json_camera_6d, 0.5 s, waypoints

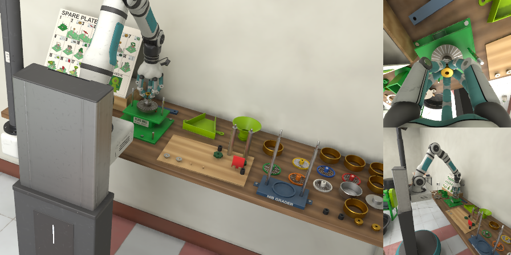R -180 -142 2010, -12 84 53, -10 52 -85, 21, tips 0 -18 146, 18 -6 146, 11 15 146, -12 15 146, -18 -7 146. Base. Camera 1119, 13 -84 -53
{"arm": {"position": [-0.180, -0.142, 2.010], "rotation": [0.987, 0.157, -0.018, -0.098, 0.519, -0.849], "gripper": 0.021, "thumb": [0.000, -0.018, 0.146], "index": [0.018, -0.006, 0.146], "middle": [0.011, 0.015, 0.146], "ring": [-0.012, 0.015, 0.146], "little": [-0.018, -0.007, 0.146]}, "base": [0.000, 0.000, 0.000]}

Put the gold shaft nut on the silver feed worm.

{"arm": {"position": [-0.181, -0.141, 2.012], "rotation": [0.716, -0.286, 0.637, 0.685, 0.460, -0.565], "gripper": 0.026, "thumb": [0.000, -0.021, 0.146], "index": [0.020, -0.007, 0.147], "middle": [0.013, 0.018, 0.146], "ring": [-0.013, 0.017, 0.146], "little": [-0.020, -0.007, 0.147]}, "base": [0.000, 0.000, 0.000]}
